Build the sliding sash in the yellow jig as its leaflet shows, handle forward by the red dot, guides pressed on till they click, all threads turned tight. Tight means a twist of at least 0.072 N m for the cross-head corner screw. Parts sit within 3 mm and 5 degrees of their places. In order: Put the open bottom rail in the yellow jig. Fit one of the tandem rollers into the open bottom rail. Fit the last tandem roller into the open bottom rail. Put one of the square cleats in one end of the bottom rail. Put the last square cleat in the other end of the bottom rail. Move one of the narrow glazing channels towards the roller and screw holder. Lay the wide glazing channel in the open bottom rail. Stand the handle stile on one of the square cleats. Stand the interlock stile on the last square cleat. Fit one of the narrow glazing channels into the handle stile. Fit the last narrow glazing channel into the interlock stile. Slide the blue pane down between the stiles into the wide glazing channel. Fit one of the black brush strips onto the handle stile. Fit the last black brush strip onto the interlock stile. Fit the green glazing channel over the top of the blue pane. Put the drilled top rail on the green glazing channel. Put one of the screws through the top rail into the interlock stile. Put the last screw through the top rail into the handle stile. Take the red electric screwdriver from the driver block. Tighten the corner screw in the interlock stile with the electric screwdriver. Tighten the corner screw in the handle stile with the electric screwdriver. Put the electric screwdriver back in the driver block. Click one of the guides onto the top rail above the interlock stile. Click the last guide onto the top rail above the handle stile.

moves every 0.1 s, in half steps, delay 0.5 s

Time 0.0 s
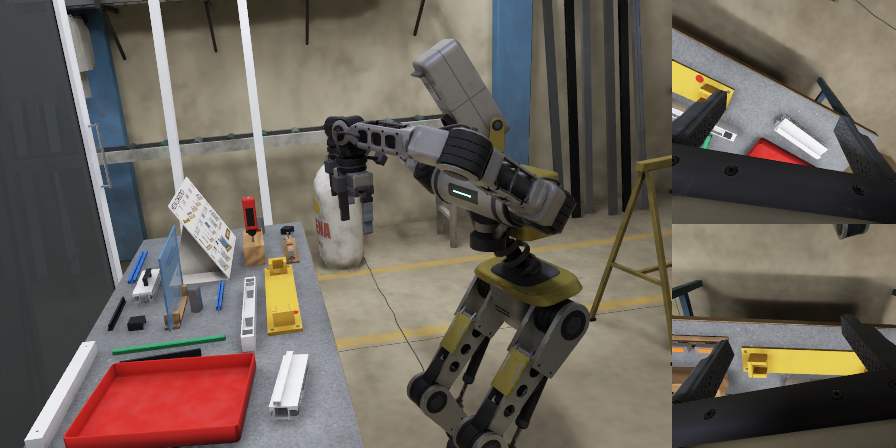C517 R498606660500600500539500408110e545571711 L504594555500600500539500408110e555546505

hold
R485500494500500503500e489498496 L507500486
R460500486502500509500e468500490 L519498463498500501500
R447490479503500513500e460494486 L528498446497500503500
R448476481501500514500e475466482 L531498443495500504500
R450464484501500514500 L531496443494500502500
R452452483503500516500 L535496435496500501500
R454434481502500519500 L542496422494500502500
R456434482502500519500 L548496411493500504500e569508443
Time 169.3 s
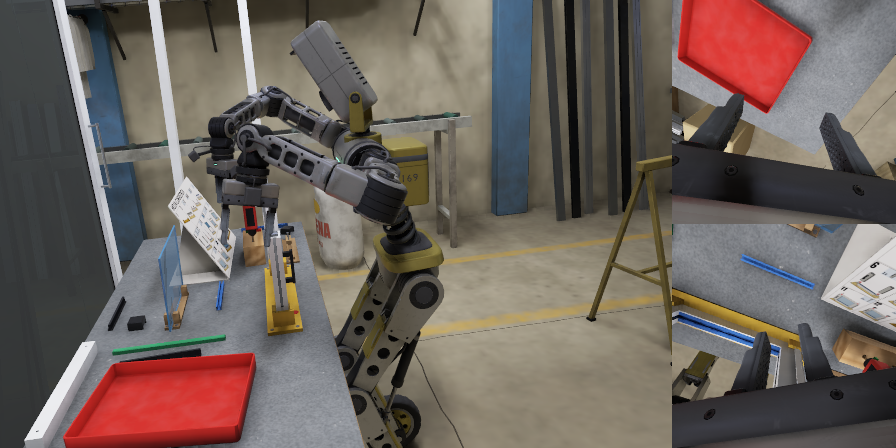C517 R409600646491599491430500571029e444536715 L445589526481597484594523526079e515564505

R488574489491466502500
R487574490491464502500
R488574492491464502500
R490574490493464504500
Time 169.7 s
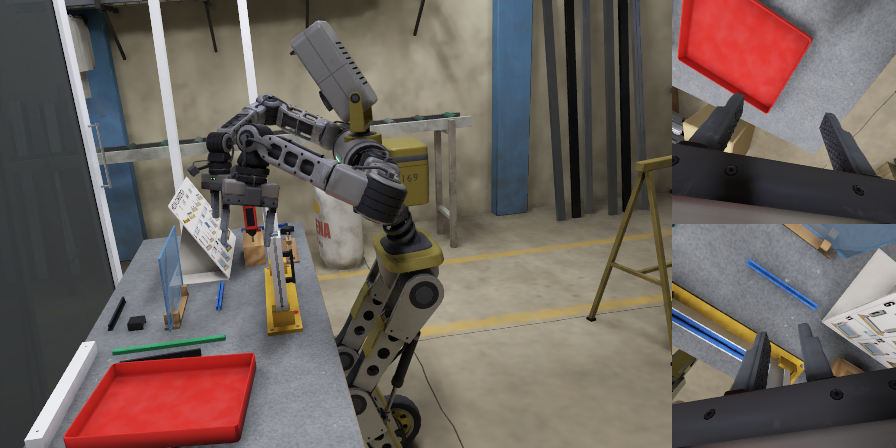C517 R406612644491598484416501555029e441543716 L445589526481597484594523526079e515564505

R488574489493466504500
R488574489491466502500
R490572490491466502500
R492566491493468504500
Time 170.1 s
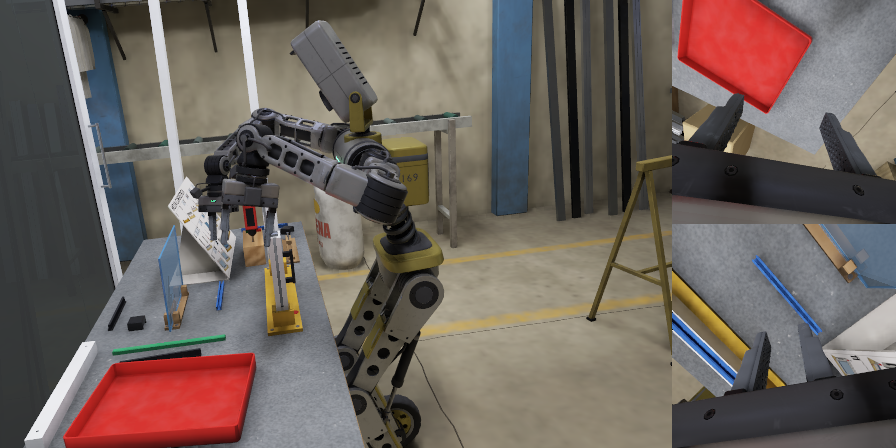C517 R403629641495597476405502530029e437555716 L445589526481597484594523526079e515564505

R494552492494474502500
R493536495496482501500
R496518498
R499504498498498501500
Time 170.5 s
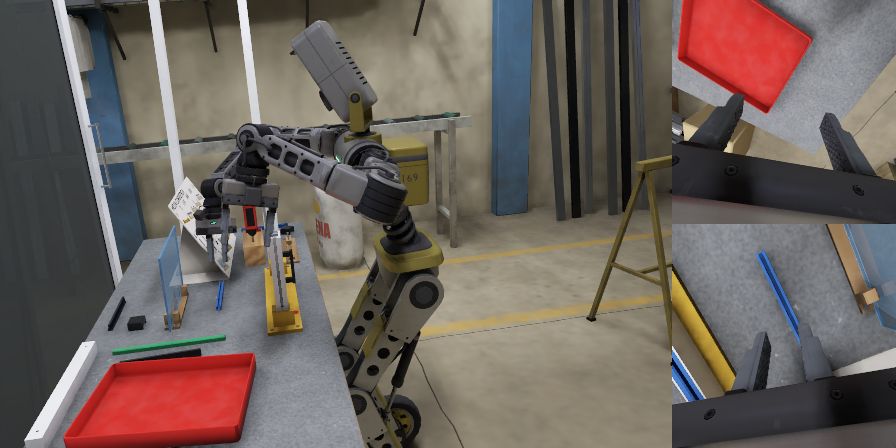C517 R401645639500595470400502505029e435568713 L445589526481597484594523526079e515564505

R500500500
hold
R500502500
R503514497e497498490
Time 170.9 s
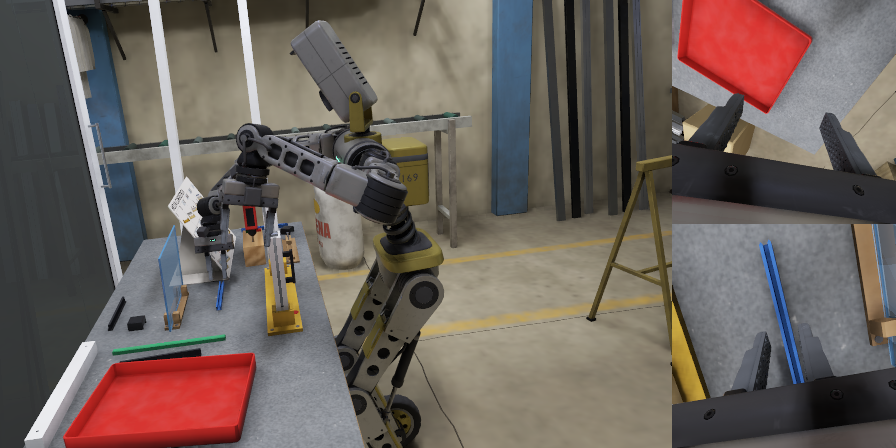C517 R400655638505594466401501487029e435576711 L445589526481597484594523526079e515564505

R505526496e498506491
R502532496
R501534494
R501530494
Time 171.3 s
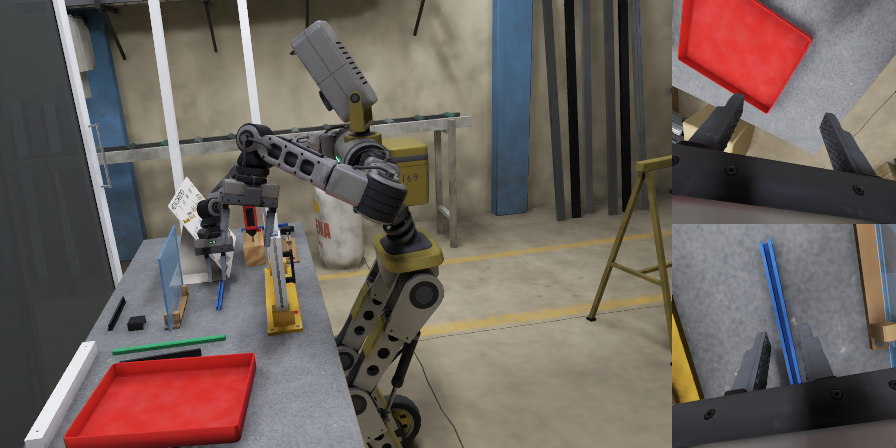C517 R399656638504594466401500487029e435576711 L445589526481597484594523526079e515564505

R502528496
hold
hold
R500500500
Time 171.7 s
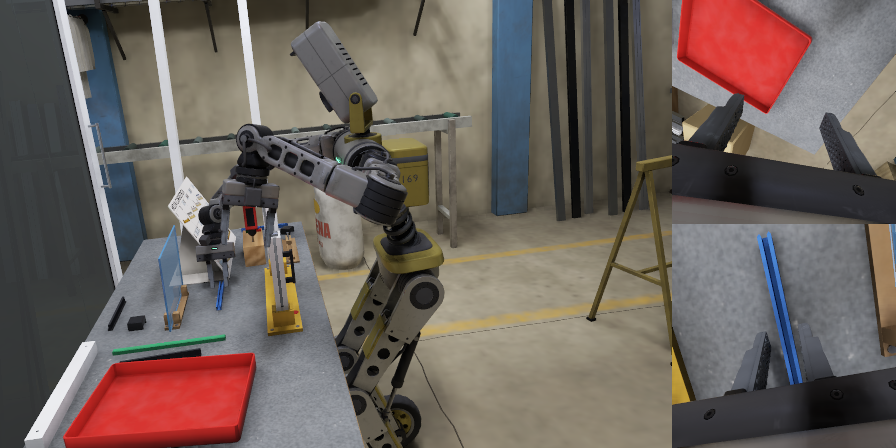C517 R400662637504594466401500487029e434578709 L445589526481597484594523526079e515564505

R500500500500500500471
hold
hold
hold
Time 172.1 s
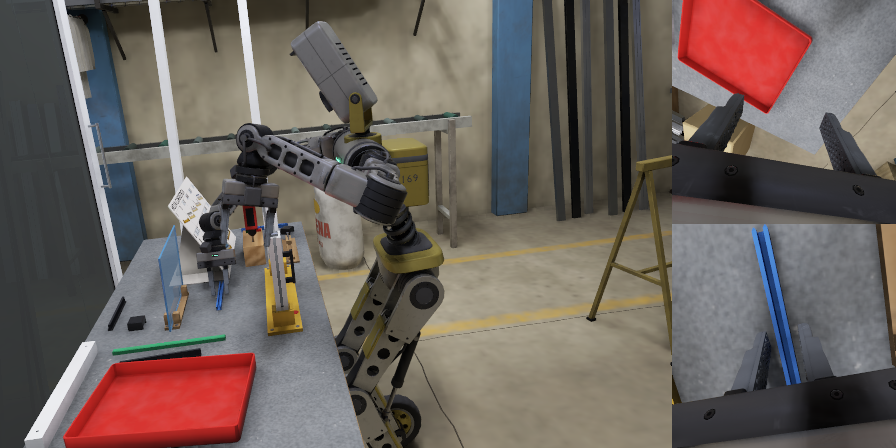C517 R400665636504594466401500487029e434581708 L445589526481597484594523526079e515564505

hold
hold
R500478500
R502454499
R510436490493500498500
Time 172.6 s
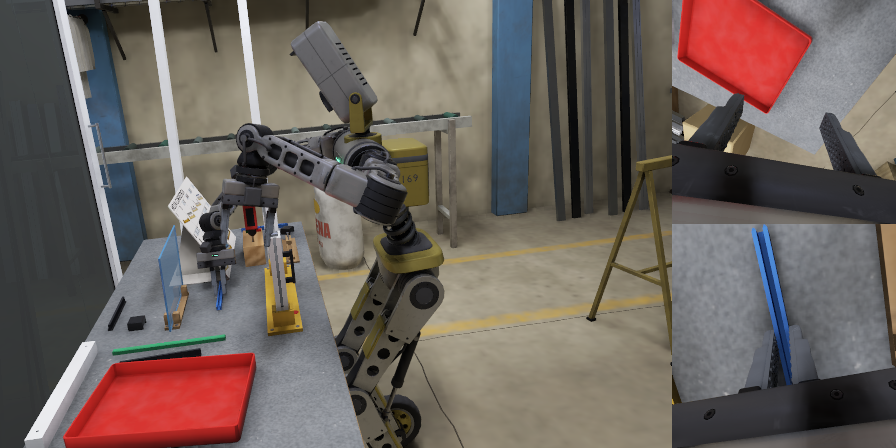C517 R400665636504594466401500487012e434581708 L445589526481597484594523526079e515564505

R522428479485500497500 L500500503502500499460
R535426466475500498500 L500494516508502501460
R544428459468500495500 L499486530517504502460
R547430456465500495500 L497480547524506501500
R547430456465500495500 L496476558530508501500
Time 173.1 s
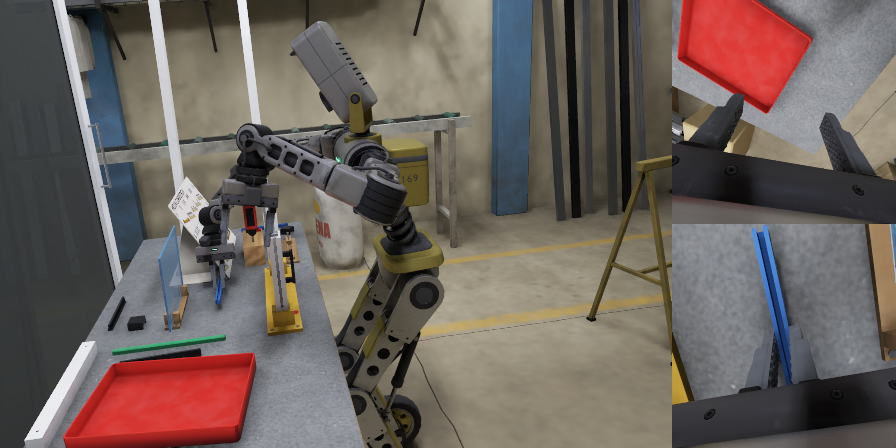C517 R401657635505593464401500487012e434576710 L445589526481597484594523526079e515564505

R548428455464500494500e514500530 L496474561533510502500e494488502
R548428455464500494500 L497472562534510500500
R547428456465500495500 L497472562534510500500
R548428458465502495500 L497472562534510500500
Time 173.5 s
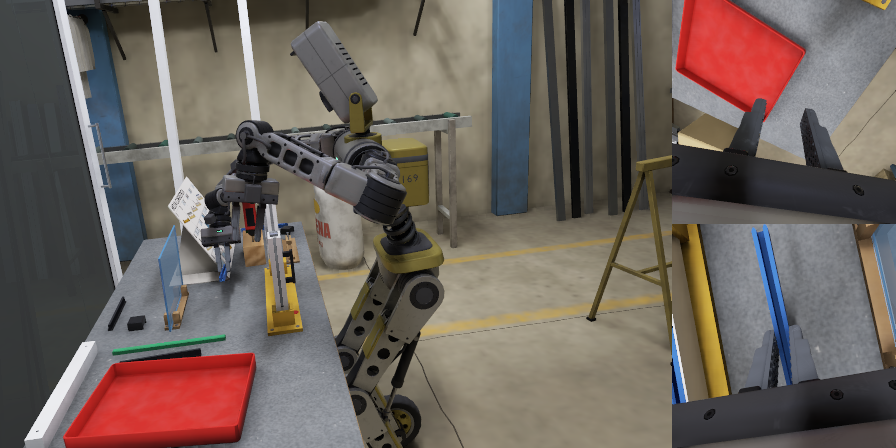C517 R410641627507583445401499487012e437574719 L444587532480598495594520526036e514564505

R548426458465502495500 L497470562534510500500
R547426459463500496500 L498470561534508500500
R547426459463500496500 L498470561533508499500
R547426459465500495500 L498470561534510498500
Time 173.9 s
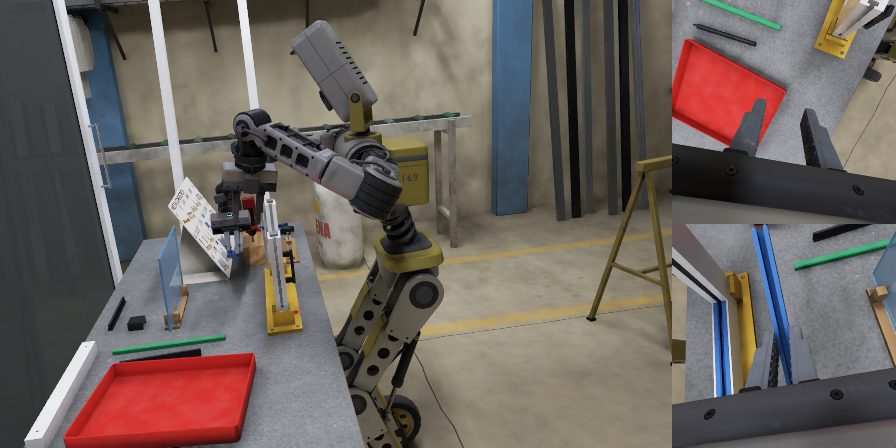C517 R420626617509565425401500488012e440574724 L444581545480596521596515524036e512562506

R545430460466500497500 L498470561534510498500
R542434463468500495500 L499468558534508498500
R534448472476500496500 L500470557532508497500
R523462481483500498500 L499472552530508499500
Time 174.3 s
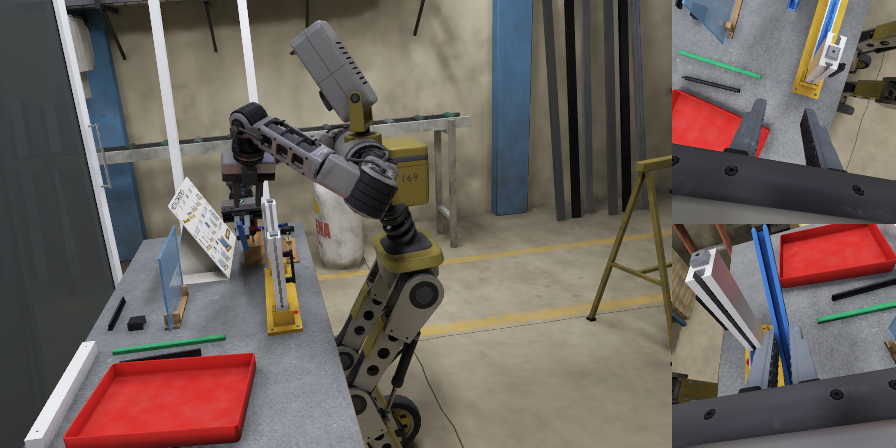C517 R430609608510543410401500489012e442577727 L443574559482587545598509520036e510561506

R512482490490500500500 L497478541524508498500e496494501
L499484527517504499500
R501500502 L500490516
L501498504503500500500
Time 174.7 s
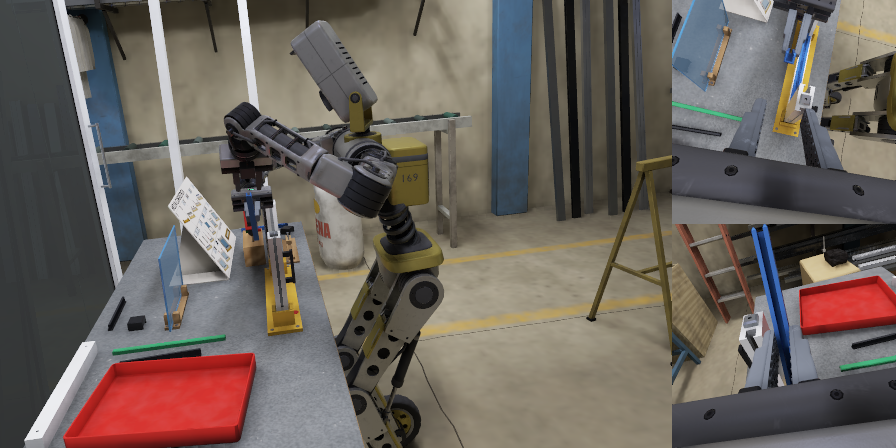C517 R439595600511522403401500489012e441580725 L443567572488574567599503515036e507561507

L500500500
hold
L500502503
L500514513500502500500
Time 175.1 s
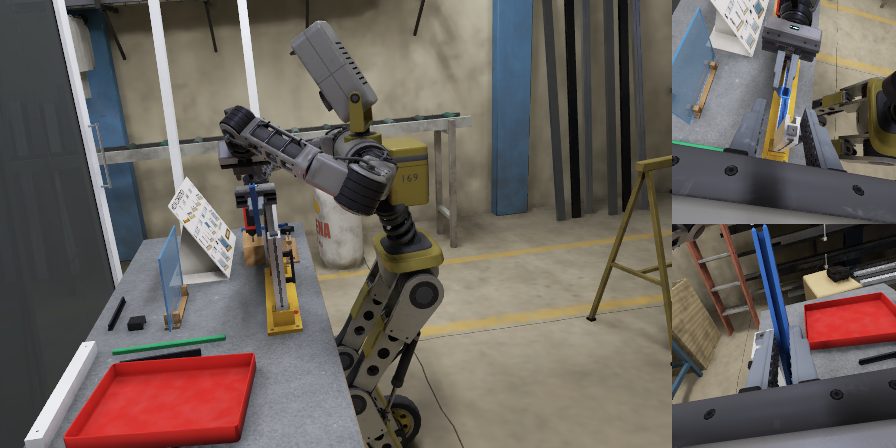C517 R441593599511518402401500489012e441581725 L443564578491565576599500512036e506560507

L500526526
L498530533
L497528534
L496526529
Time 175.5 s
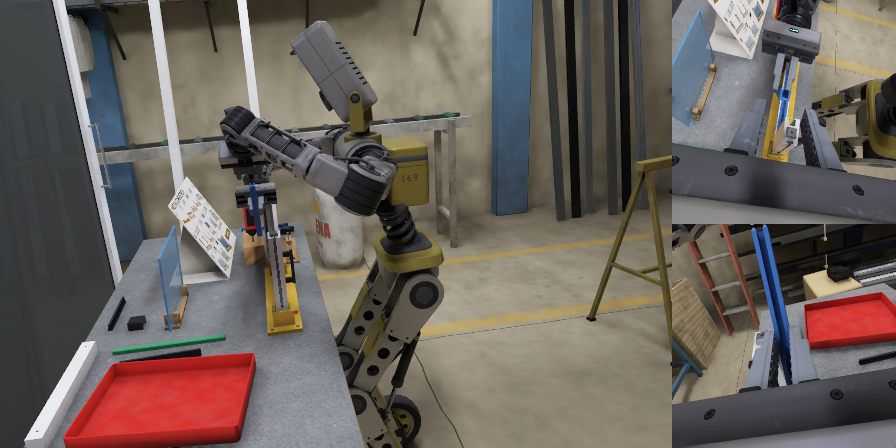C517 R441593599511518402401500489012e441581725 L443564578491564576599500512036e506560507

L498522525
L499512514
L499504506
hold
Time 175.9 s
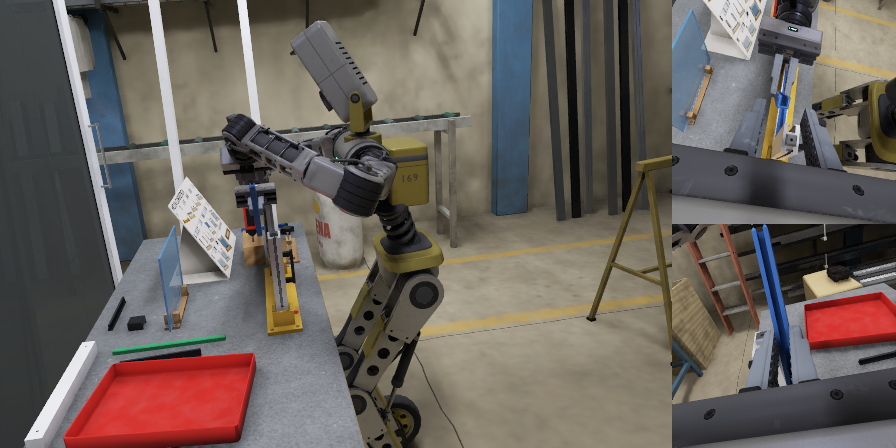C517 R441593599511518402401500489012e441581725 L443570585492564576599500511036e504560507

L500500500499500498464
hold
hold
hold
